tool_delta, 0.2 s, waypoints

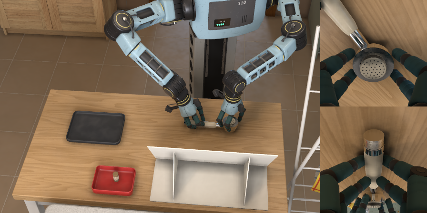R 104 1538 1337, 43 90 -5, 12 0 99, 18, tips 19 -17 130, 19 17 130, -19 12 128, -19 -12 128. L 230 1520 1321, 0 100 0, 68 0 74, 52, tips 19 34 130, 19 -35 131, -19 -34 131, -19 34 131. Base. Camera 1562, -2 73 68, 100 3 0

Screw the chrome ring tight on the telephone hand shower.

R501500500500502500485t500529483i500456466m500466478r500534476 L499500500500500500501t500500500i500499500m500498500r500501500 B500500500
